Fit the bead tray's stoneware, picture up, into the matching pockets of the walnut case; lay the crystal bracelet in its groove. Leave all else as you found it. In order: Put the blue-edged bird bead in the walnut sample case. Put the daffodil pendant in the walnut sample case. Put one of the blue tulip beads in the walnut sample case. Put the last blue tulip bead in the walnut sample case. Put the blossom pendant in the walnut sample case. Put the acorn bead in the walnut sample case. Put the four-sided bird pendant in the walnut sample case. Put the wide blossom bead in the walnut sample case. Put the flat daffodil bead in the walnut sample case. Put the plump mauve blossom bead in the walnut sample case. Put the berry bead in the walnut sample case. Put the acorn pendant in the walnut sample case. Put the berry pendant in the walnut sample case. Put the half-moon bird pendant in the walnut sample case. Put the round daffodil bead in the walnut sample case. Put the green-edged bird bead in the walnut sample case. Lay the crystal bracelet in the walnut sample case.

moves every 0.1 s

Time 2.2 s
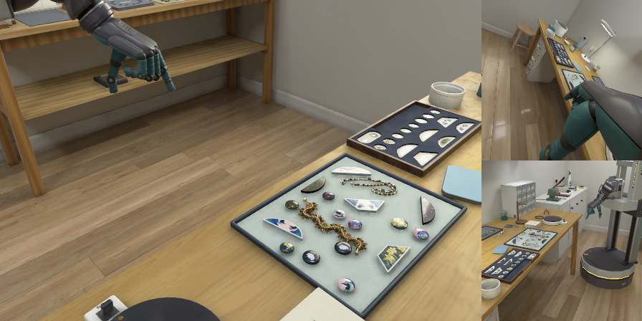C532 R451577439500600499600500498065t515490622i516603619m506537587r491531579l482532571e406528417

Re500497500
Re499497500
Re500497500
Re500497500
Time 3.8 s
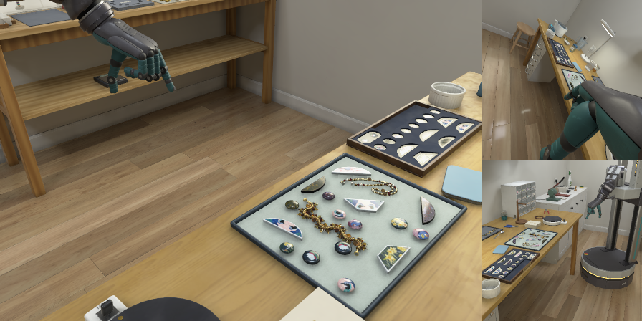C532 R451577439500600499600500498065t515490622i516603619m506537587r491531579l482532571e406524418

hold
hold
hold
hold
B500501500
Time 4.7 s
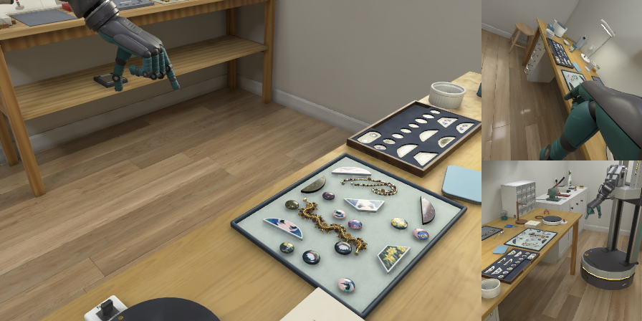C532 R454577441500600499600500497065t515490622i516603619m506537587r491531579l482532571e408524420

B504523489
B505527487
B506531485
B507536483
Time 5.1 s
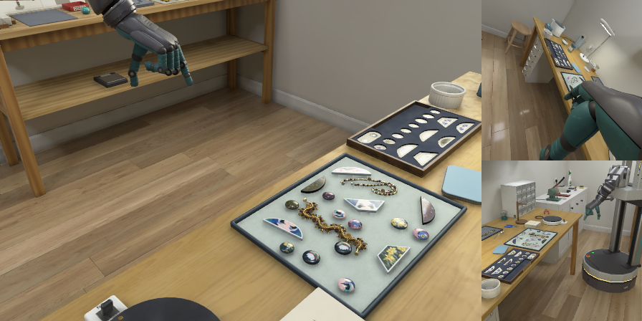C532 R461577447500600500600500493065t515490622i516603619m506537587r491531579l482532571e414524427

B507540481
B508544479
B509547477
B510550475
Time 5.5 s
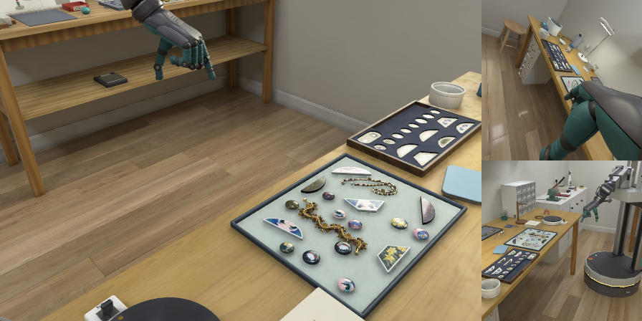C532 R472577455500600499599500486065t515490622i516603619m506537587r491531579l482532571e424524438

R501500499 B510554474
B511557473
B512560471
B513562469
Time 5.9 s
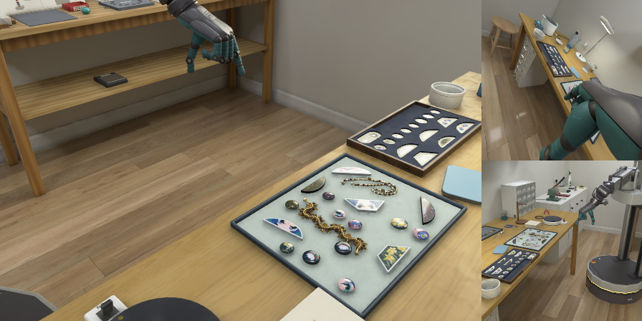C532 R488577465500600500598500478065t515490622i516603619m506537587r491531579l482532571e438524452

B513565468
B513567468
B513569467
B514569466
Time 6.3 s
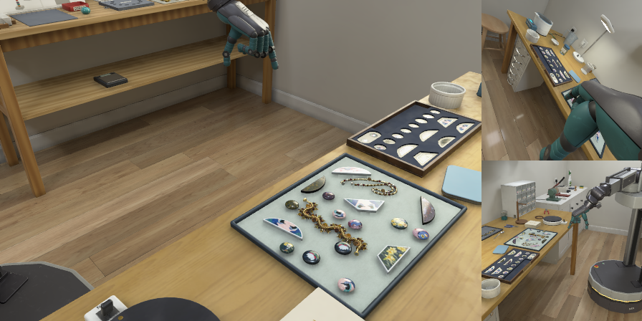C532 R507577475500600499595500469065t515490622i516603619m506537587r491531579l482532571e456524467

B515570466
B515572465
B514572465
B514572465
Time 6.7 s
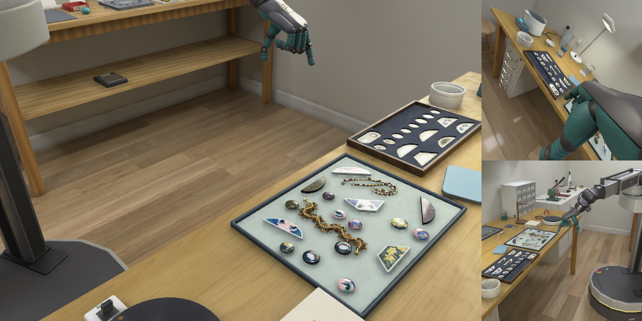C532 R529577484500600500591500459065t515490622i516603619m506537587r491531579l482532571e477524480

B515573465
B515572465
B514571465
B514570466
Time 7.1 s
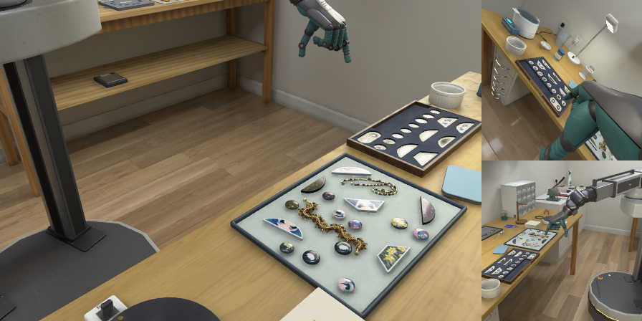C532 R552577489500600500586500449065t515490622i516603619m506537587r491531579l482532571e499524492

B514569467
B514567468
B513565468
B512563469
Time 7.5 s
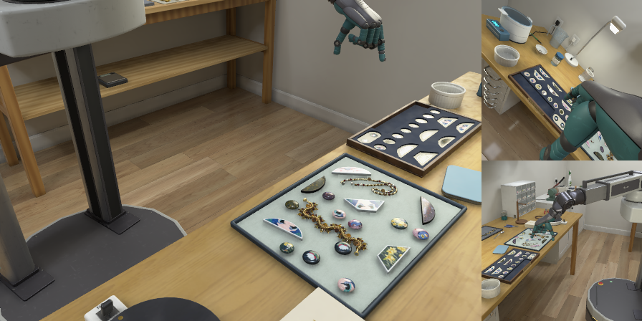C532 R573577493500600500581500441065t515490622i516603619m506537587r491531579l482532571e522523500

B512561471
B512558472
B511555473
B510552475
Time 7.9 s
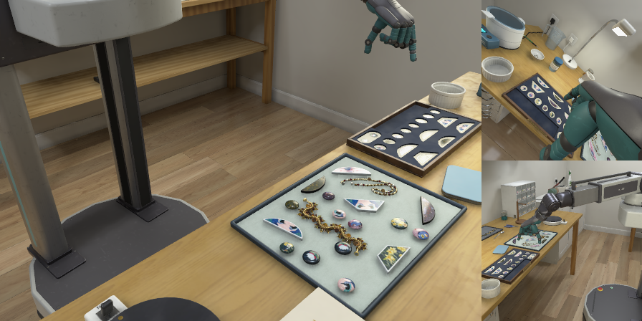C532 R592577494500600500576500435065t515490622i516603619m506537587r491531579l482532571e541523506

B509548477
B509545478
B508541480
B507537482
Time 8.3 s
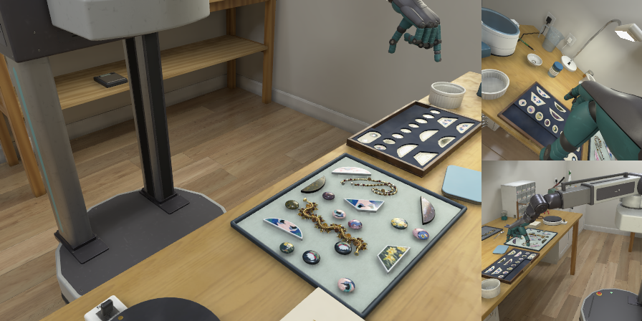C532 R606577494500600500572500430065t515490622i516603619m506537587r491531579l482532571e557523509

B506533484
B505529486
B504524488
B504520490
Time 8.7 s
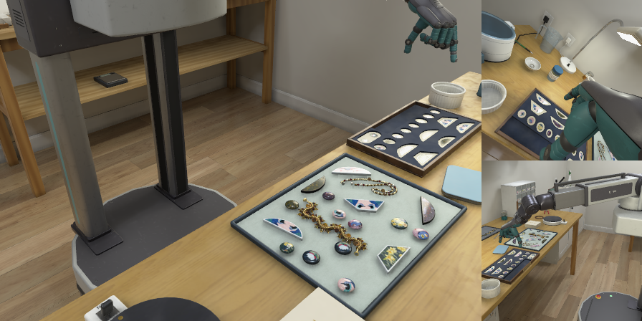C532 R615577494500600500569500427065t515490622i516603619m506537587r491531579l482532571e567523511

B503515493
B502510495
B501506497
hold
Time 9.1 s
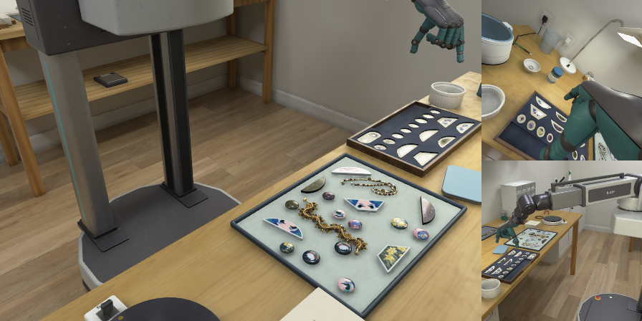C532 R618577493500600500568500426065t515490622i516603619m506537587r491531579l482532571e571523511

hold
hold
hold
R499500492500497500500t500502500i500499500
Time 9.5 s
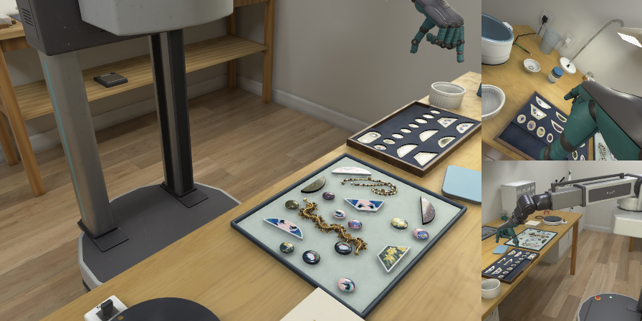C532 R618577493500600500568500427065t515490622i516603619m506537587r491531579l482532571e571523511

R497500483500493500500t500505500i500496501
R495500475500490500500t500508500i500493502
R494501469500487500500t500510500i499491503
R493501464500485500500t500510499i499490502
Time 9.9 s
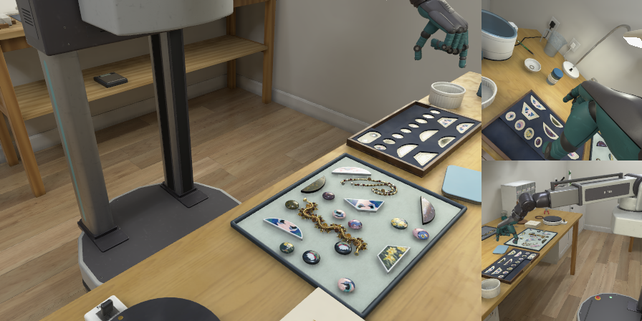C532 R615577482499600499579500439051t515499622i515595621m506537587r491531579l482532571e567524501

R492501461501485499500t500511494i499489495
R492501461501484499500t500511488i500489489
R492501461500484500500t500510487i501490484
R492500462500484500500t501509490i502490488
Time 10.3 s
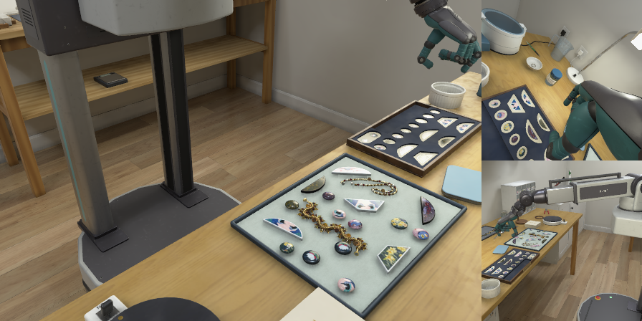C532 R612578466500600500591500460031t515513610i515581609m506537587r491531579l482532571e562524482

R493500463500485500500t501509493i502490493
R494501469500488500500t501510495i501491498
R495501476500491500500t500505498i500498499m500499499r500500499
R497500487500495500500t501512496i502490496m500498497r500499496l501500497
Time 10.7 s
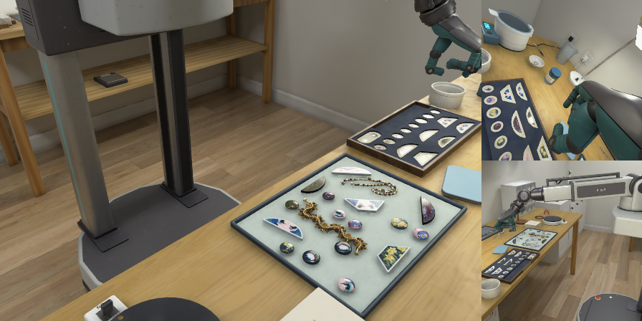C532 R610578454500600500597500475017t516523605i517573605m507536586r491531578l482532570e559524467

R499500495500498500500t500501499i500498500m499500500r500500499l501500500
Rt500501500i500497500
Rt501507498i501492498m500500498r500499498l501500499
Rt501499501i500502501m500500501r500500501l500500501
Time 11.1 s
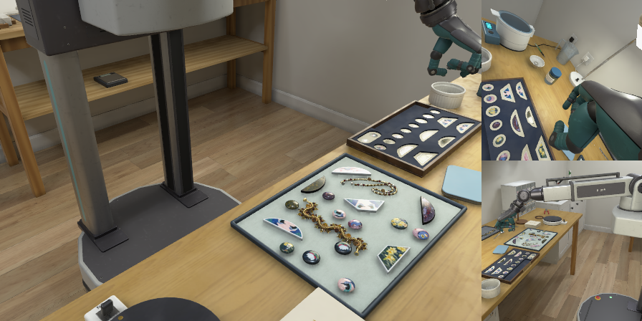C532 R610578454500600500597500476006t517529603i518565603m506536585r491531577l482532569e559524466

hold
Rt500495501i499506502
hold
Rr500500499
R499500498
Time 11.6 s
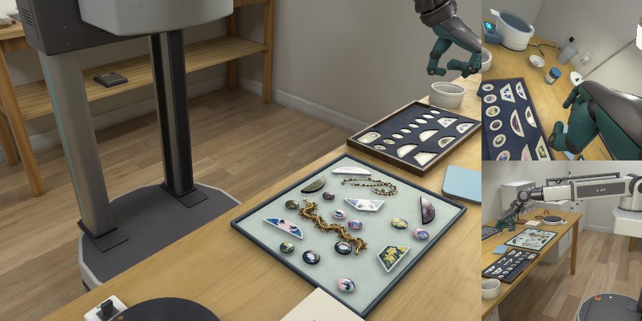C532 R610578454500600500597500476013t517525604i517570605m506536587r491531578l482532570e559524466

hold
hold
hold
R493498491500499500500
R486497482500498500500
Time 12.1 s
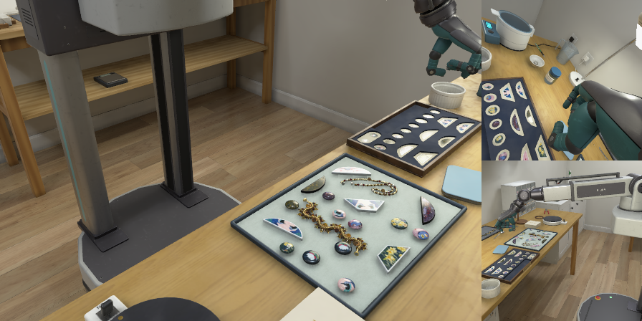C532 R609578452500600500597500477013t517525604i517570605m506536587r491531578l482532570e558524464

R478496472500497500500
R472496465500497500500
R468495460500496500500
R467495459500496500500
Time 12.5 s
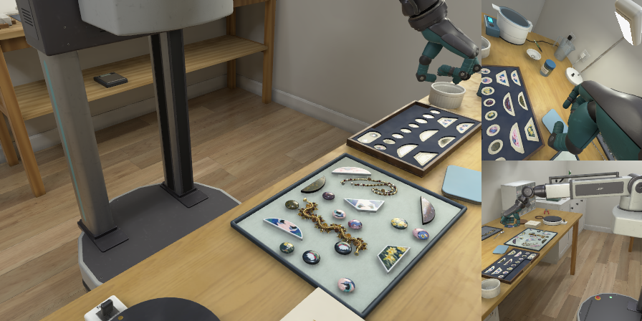C532 R598576439500600500598500481013t517525604i517570605m506536587r491531578l482532570e548523452

R467495458500496500500
R467495458500496500500
R467494458500496500500
R467495459500496501500
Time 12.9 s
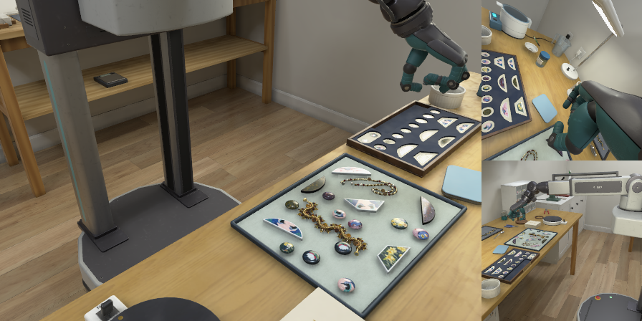C532 R584574421501600500599499488013t517525604i517570605m506536587r491531578l482532570e536521436

R466495459500496501500
R467495458500496500500
R467495458500496500500
R467495459500496501500
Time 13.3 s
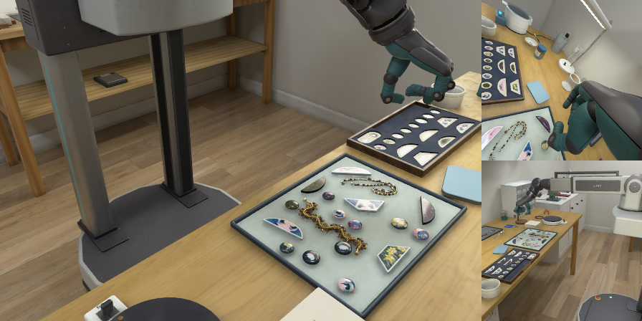C532 R569571404501600500600499494013t517525604i517570605m506536587r491531578l482532570e524519420

R467495459500496501500
R467495459500496501500
R467495459500496500500
R467495459500496500500
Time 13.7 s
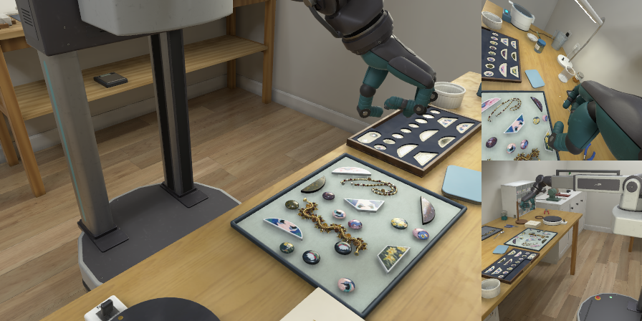C532 R555569386501600500600499500013t517525604i517570605m506536587r491531578l482532570e513517403

R467495459500496501500
R469495461500496501500
R474496466500497501500
R480497474499498500500
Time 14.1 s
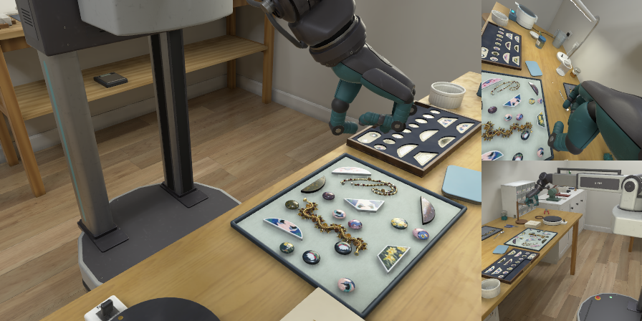C532 R542567370500600501600500506013t517525604i517570605m506536587r491531578l482532570e503516387

R489498486
R496499495
R500500499500500501500
hold
